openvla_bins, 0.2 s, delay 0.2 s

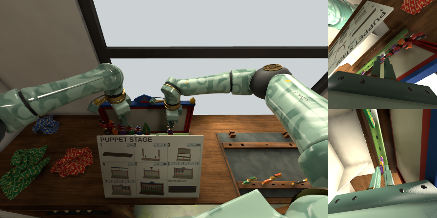R 36 75 626, 1 72 69, -1 -69 72, 11. L -171 49 540, -1 72 70, -57 -57 59, 11. Base. Camera 684, 0 -72 -69

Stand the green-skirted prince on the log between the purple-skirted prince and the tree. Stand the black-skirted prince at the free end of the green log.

128 120 120 128 128 128 25 133 127 124 128 128 128 93 128 128 128
